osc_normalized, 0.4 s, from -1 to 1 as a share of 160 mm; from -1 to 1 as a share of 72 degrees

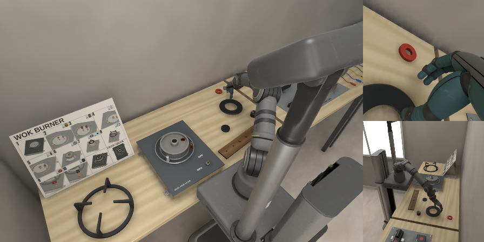R 568 -350 63, 2 -1 -100, 86 -51 2, 48, tips 13 9 105, 20 69 105, 6 69 106. Base. Camera -193 494 938, 59 -39 -71, -55 -83 -1

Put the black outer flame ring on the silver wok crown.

[0.000, -0.008, -0.008, 0.000, 0.000, 0.000, -0.15, 0.000, 0.008, 0.000, 0.000, -0.007, 0.000, 0.000, -0.006, 0.000, 0.000, 0.000, 0.000]
